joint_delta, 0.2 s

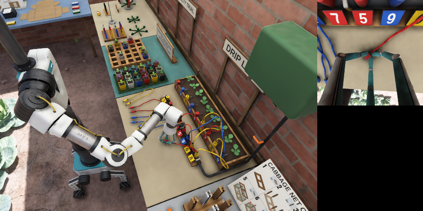R joints 50 30 -63 83 61 -93 155, 579 -175 15, -12 3 -99, -34 -94 2, 11, tips 0 -14 199, 9 7 199, -8 7 199. Torso joints 427. Base. Camera 436 -760 1156, 10 61 -79, 98 -18 -1

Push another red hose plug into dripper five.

R500500500500500500500489t500509497i493493497m507493497 B500500500
